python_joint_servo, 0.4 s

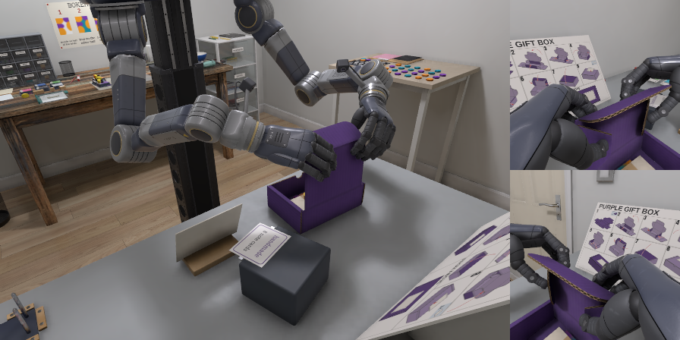R joints 24 39 -36 78 63 -55 -2, 616 -37 154, 6 66 -75, 90 28 32, 34, tips 15 22 124, 21 71 126, 4 70 125, -12 65 121, -27 67 109. L joints 28 44 -40 72 77 -56 -12, 622 59 153, 2 -69 -72, -88 33 -34, 24, tips 15 -29 124, 21 -69 125, 4 -66 125, -12 -62 122, -28 -64 110. Torso joints 567. Base. Camera 1013 -469 473, -71 50 -50, 59 80 -5
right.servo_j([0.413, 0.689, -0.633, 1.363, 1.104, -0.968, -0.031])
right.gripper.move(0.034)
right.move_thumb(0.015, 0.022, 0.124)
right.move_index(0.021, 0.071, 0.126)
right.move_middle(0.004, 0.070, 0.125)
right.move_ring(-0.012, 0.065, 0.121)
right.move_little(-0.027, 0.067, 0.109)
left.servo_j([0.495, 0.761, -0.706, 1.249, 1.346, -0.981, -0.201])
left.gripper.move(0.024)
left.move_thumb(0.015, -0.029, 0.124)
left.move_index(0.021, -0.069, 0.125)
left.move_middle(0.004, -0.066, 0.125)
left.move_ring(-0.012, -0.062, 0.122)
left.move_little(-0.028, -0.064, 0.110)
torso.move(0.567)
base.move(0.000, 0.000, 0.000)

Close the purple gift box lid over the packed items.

right.servo_j([0.442, 0.649, -0.624, 1.410, 1.069, -0.962, 0.005])
right.gripper.move(0.028)
right.move_thumb(0.015, 0.029, 0.123)
right.move_index(0.021, 0.067, 0.125)
right.move_middle(0.004, 0.069, 0.125)
left.gripper.move(0.022)
left.move_thumb(0.014, -0.028, 0.124)
left.move_index(0.021, -0.067, 0.125)
left.move_ring(-0.012, -0.063, 0.122)
left.move_little(-0.027, -0.064, 0.110)
